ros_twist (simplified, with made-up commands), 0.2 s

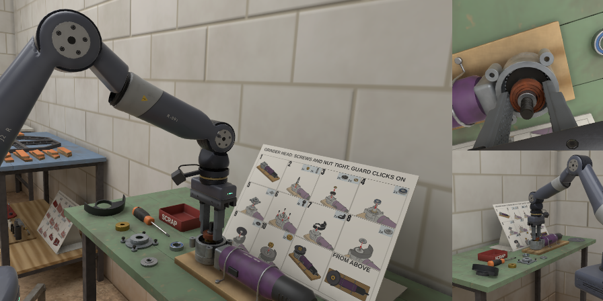R 572 100 87, 1 0 -100, -40 92 -1, 36. Camera 348 -617 411, 32 93 -17, 95 -32 6

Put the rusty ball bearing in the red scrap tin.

twist: {linear: {x: -0.005, y: 0.003, z: 0.088}, angular: {x: 0.00, y: 0.00, z: 0.00}}
gripper: {position: 0.026}
